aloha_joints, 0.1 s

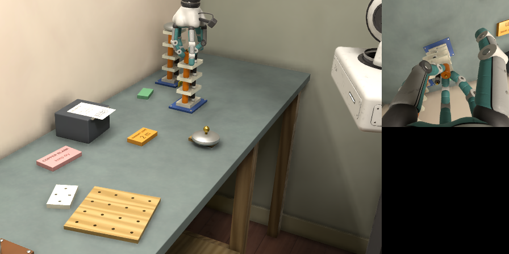R joints 44 52 71 1 57 -39, 543 -452 188, 1 2 -100, 100 -10 1, 14, tips 0 -14 145, 90 -29 145, 9 13 146, -8 12 145, -89 -29 145. Torso joints 779. Camera 437 1116 673, 5 -90 -43, -100 -8 5
[0.761, 0.912, 1.244, 0.025, 0.989, -0.676, 0.09, 0.000, -0.014, 0.145, 0.090, -0.029, 0.145, 0.009, 0.013, 0.146, -0.008, 0.012, 0.145, -0.089, -0.029, 0.145, 0.779]

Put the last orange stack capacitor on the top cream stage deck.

[0.760, 0.921, 1.245, 0.025, 0.980, -0.675, 0.00, 0.000, 0.008, 0.129, 0.089, -0.029, 0.145, -0.003, -0.007, 0.131, 0.004, -0.004, 0.133, -0.089, -0.029, 0.146, 0.778]
